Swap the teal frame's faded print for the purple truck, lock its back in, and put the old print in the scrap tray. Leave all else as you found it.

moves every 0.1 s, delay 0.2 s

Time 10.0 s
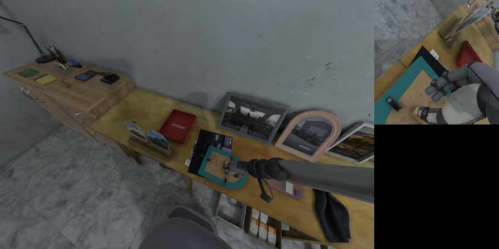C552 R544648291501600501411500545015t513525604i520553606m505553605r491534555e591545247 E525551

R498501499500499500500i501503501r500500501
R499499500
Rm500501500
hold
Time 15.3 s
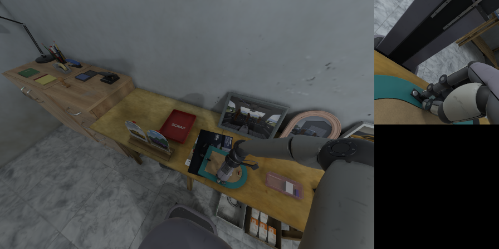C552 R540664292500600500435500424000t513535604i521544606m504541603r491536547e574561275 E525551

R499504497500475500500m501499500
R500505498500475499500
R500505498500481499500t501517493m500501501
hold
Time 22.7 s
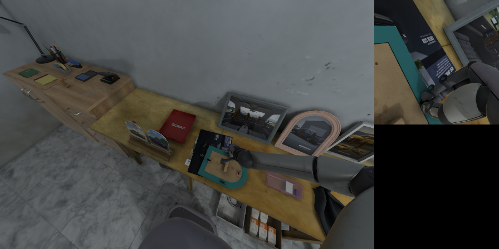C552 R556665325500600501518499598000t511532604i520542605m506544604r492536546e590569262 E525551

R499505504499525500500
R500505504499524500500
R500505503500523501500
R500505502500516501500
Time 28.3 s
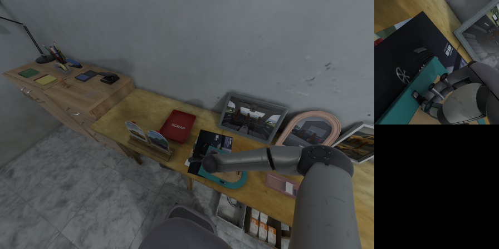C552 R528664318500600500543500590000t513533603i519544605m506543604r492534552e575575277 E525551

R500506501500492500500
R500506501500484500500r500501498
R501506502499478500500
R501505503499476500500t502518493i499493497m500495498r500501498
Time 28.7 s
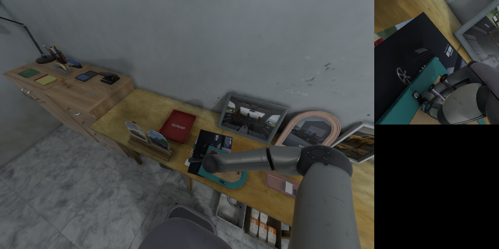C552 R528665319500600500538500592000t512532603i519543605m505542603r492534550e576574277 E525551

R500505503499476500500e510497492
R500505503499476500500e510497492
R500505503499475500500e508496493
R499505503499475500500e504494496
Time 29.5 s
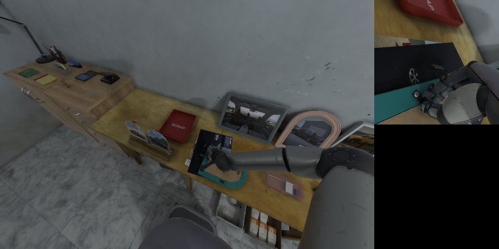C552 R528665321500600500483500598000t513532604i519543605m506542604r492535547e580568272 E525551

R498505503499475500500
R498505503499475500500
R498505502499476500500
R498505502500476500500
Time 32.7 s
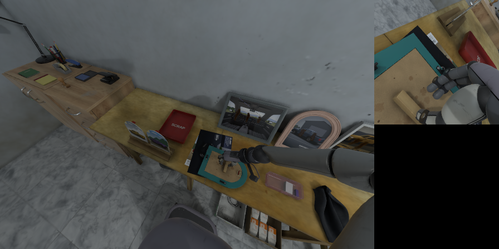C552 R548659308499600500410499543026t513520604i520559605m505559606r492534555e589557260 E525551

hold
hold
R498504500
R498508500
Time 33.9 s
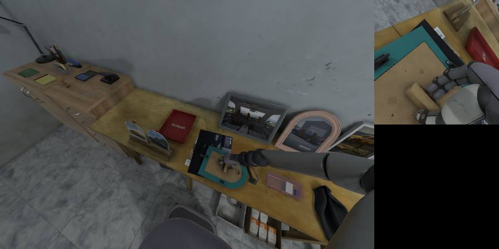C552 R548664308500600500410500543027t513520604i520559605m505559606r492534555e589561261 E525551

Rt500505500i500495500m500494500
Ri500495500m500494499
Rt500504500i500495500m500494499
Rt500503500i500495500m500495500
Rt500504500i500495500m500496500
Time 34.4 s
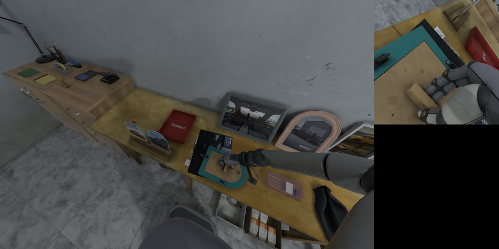C552 R548664308500600500410500543017t513524604i520554605m505553605r492534555e589561261 E525551

Rt500499500i500494500m500501500
Rt500501500i500498500m500499500
Rt501508498i500497498m500496498r500500499
Rt501515495i499495497m500493497r500500497
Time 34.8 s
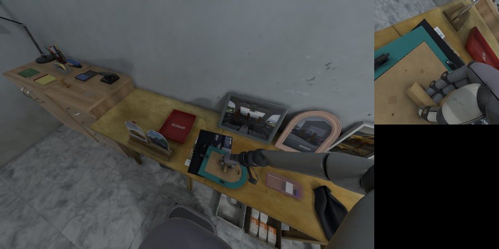C552 R548664308500600500410500543013t513525605i520549606m505550605r492534555e589561261 E525551

Rt502519493i498492496m500492496
R499498500t501517494i498492497
R499495500r500500498
R499491500r500500498
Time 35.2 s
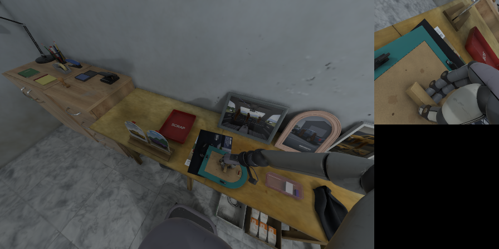C552 R548664308500600500410500543009t513527604i520549605m506549605r492534553e589561261 E525551

R499487499r500500498
R499482499
R499479499m499492496r500500498
R499477500
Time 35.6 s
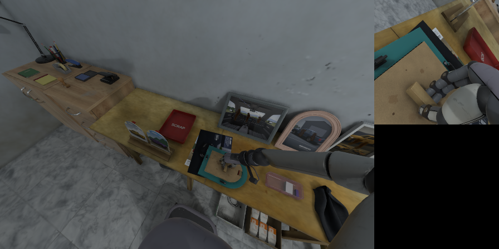C552 R548661308500600500410500543009t513527604i519549605m506549605r492534551e589558260 E525551

R498478500
R498485500r500501498
R499492500
hold
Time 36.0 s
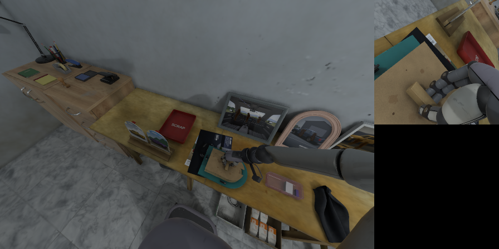C552 R548654308500600500410500543009t513527604i519549605m506549605r492534549e588553258 E525551

hold
Rr500501499
R500499501
R506496509
R515492520
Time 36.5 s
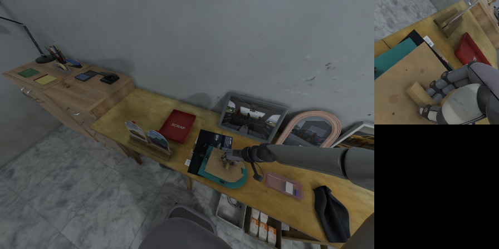C552 R548653308500600500410500543009t513527604i519549605m506549605r492536547e588552258 E525551

R524492532501500500500
R531495539
R535502544501500501500
R536507546
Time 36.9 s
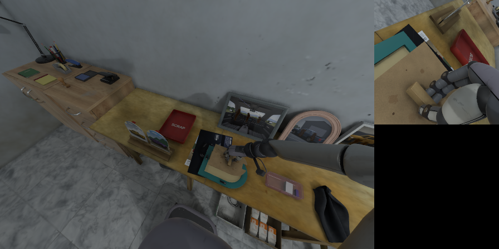C552 R554651316500600500410500543009t513527604i519549605m506549605r492536547e587554260 E525551

R536513545
R534518543
R530523537501500500500
R524525531
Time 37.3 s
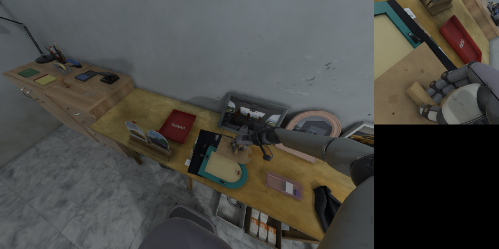C552 R566654331499600500409499542009t513527604i519549605m506549605r492536547e584567268 E525551

R517524521501500500500
R511520514
R506515507
R502510504
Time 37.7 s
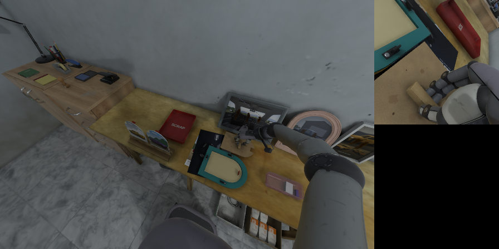C552 R574663341498600500409498542009t513527604i519549605m506549605r492536547e578583273 E525551

R500507501
R500504501
R500502500
R500500500t501512496i499494498m499494497
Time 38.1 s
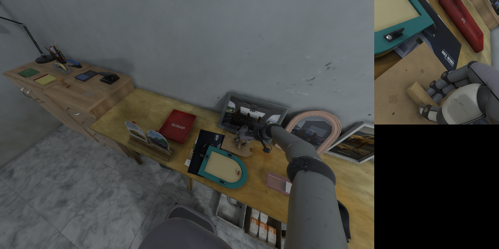C552 R575667342498600501409498542009t513527604i519549605m506549605r492536547e576588275 E525551

Rt500504499i500498499m500498499
Rt500499500i500501500m500501500
Rt500498500i500502500m500502500
Rt500497500i500503500m500503500
Ri500503500m500503500
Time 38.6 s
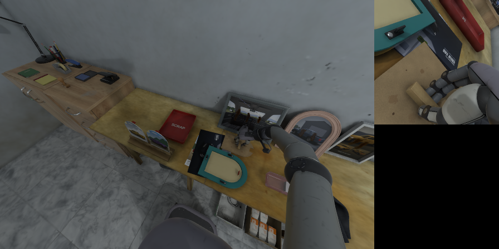C552 R576667343498600501409498542013t513525604i520551605m506550605r492536547e576589275 E525551

Ri500503500m500504500r500500501
Rr500499504
Ri500502500r500499505
Rr500499504
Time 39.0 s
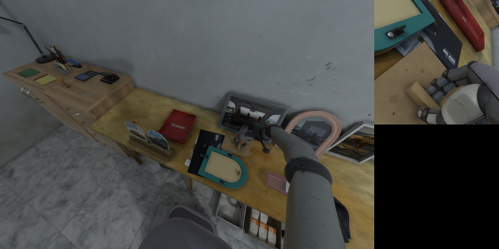C552 R576668343498600501409498542018t513523604i520554605m505554605r492536548e576589275 E525551

Rr500499504
Rr500499504
hold
hold
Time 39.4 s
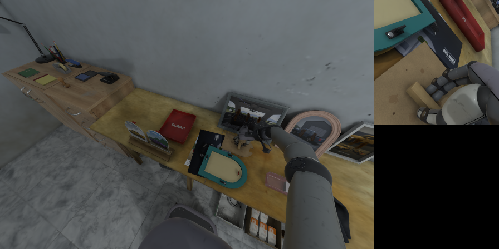C552 R576668343498600501409498542020t513523604i520555605m505555605r492534554e576589275 E525551

hold
hold
R498499499
hold
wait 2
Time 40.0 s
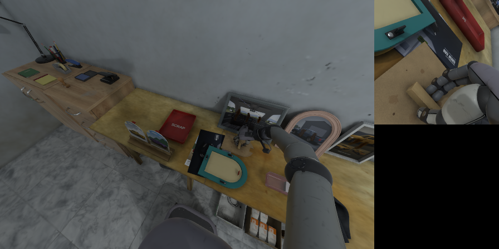C552 R575668342498600501409498542020t513523604i520555605m505555605r492534555e576589275 E525551

R499497500t500499500i500501500m500501500
R499494500
R499489500
R499485497t500504500i500496500m500496500
R496480488501500502500t500503500i500499500m500499500
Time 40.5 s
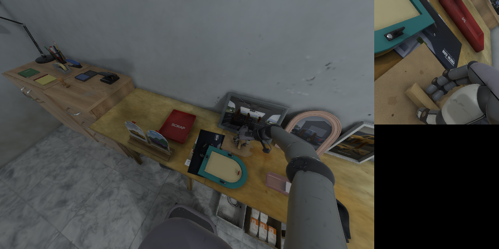C552 R576666343498600501409498542021t513522604i520556605m506556605r492534555e577587274 E525551

R493477475502500503500t501509498i500496499m500496499r500500499
R489476459503500505500t500501500i500499500m500499500r500500501e533450468
R485478447503500507500t500505498i500497499m500497499r500500499
R482484438503501509500t499498501i500499501m500499501r500500501
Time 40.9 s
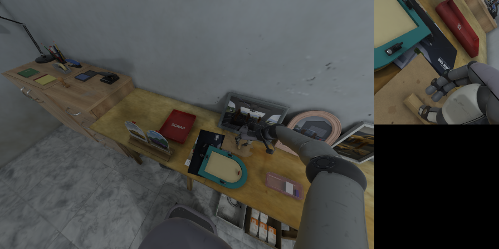C552 R574659336495600503410495542012t513529603i520553605m506552605r492534555e585574268 E525551

R480491434504501510500t500502500i500499500m500499500r500500499
R480499435504500509500t501508498i499496499m499496499r500500498
R481504440504500508500t500499501i501500500m500501500r500500501
R484507453503500507500i500501500r500500501
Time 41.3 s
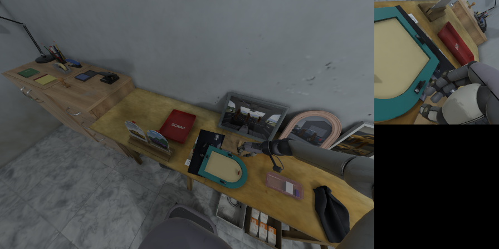C552 R568655315485599508411483543007t513531603i519551605m505551605r492534554e597565251 E525551

R488509466502500505500m500502501
R493506481
hold
Rt500499500i500500501
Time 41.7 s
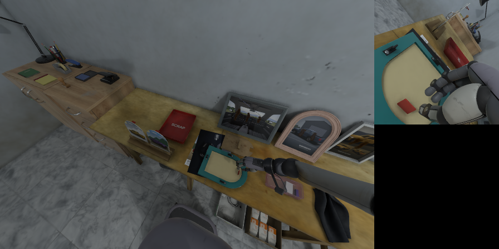C552 R564658301479597512413476542012t513528605i519551605m505552605r492534555e602567239 E525551

R499500500
hold
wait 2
R500505499502500506500
R501511499504499511500
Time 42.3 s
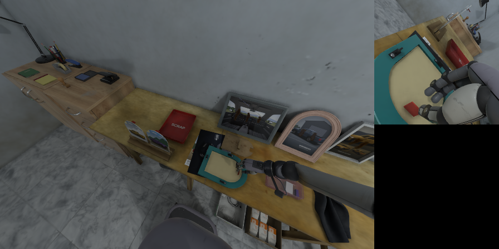C552 R563658301479597511413476542012t513527605i519552606m505552605r492534555e602567239 E525551

R502514498506499513500
R502513499505500512500
R500511499504500508500
R499509500
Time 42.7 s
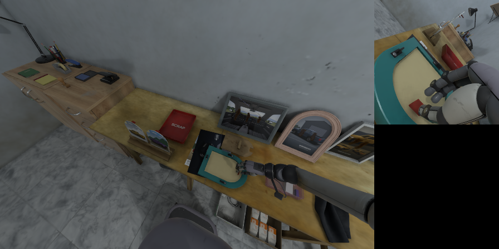C552 R564662300466593516416463540012t513527605i519551606m505552605r492534555e603576237 E525551

hold
hold
hold
Rt500504500i500495500m500496500
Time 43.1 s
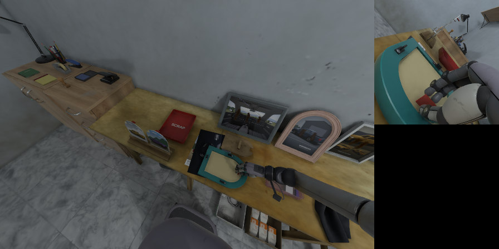C552 R564664300463591518418459539012t513527604i519551606m505552605r492534555e603579238 E525551

R499500500t500505500i500494500m500495500
Rt500505500i500493500m500495500
Rt500505500i500494499m500495500
Rt500505500i500495499m500495500
R499498500t500503499m500499499
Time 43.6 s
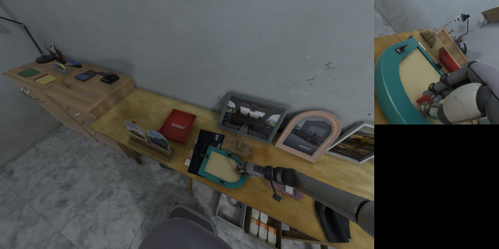C552 R564664300463591518418459539001t513532605i520545606m505546606r492534555e603579238 E525551

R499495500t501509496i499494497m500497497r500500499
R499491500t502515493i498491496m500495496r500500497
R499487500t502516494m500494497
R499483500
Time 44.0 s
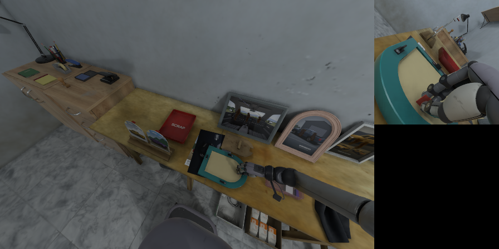C552 R564663300463591518418459539000t513533604i521544605m505545605r492534554e603578237 E525551

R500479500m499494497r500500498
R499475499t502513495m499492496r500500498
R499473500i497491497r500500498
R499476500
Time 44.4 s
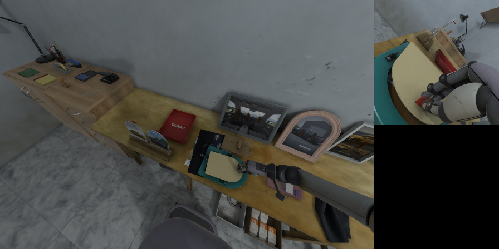C552 R564657300463591518418459539000t512535604i521544605m506546605r492534551e604574235 E525551

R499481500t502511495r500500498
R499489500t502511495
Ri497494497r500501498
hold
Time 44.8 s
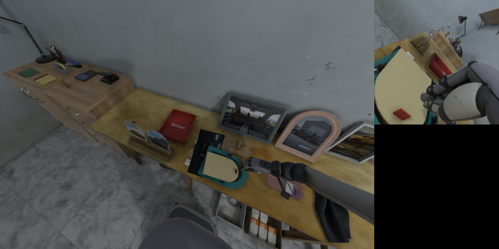C552 R564650301463591518418459539000t513538603i521541605m506543604r492534549e604570232 E525551

Rr500501499
Rr500501499
Rt502507497i499495498m499496498r500501499
Rt501499500i500498499m499500500r500501499
R498502501499499499500t500498500i500500501m499501500
R497508502499496499500t500495501i501505501m500505501r500499503
R495514504498492498500t500492501i501509501m500507501r500500506
